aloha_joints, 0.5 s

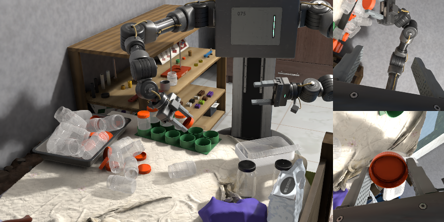R joints 87 43 -102 76 -57 42 61, 560 -245 175, -17 68 -71, -90 20 40, 55. L joints 63 44 -99 119 13 4 166, 465 12 268, 23 -97 0, 27 6 96, 76. Torso joints 495. Base. Camera 1963 1 923, -88 -20 -44, -20 98 -5
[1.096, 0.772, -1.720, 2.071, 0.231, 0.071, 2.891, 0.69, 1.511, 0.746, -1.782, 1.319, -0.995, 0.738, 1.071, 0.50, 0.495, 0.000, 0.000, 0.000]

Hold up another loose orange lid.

[1.095, 0.763, -1.719, 2.069, 0.231, 0.065, 2.890, 0.69, 1.314, 0.824, -1.508, 1.465, -0.837, 0.898, 1.239, 0.41, 0.495, 0.000, 0.000, 0.000]
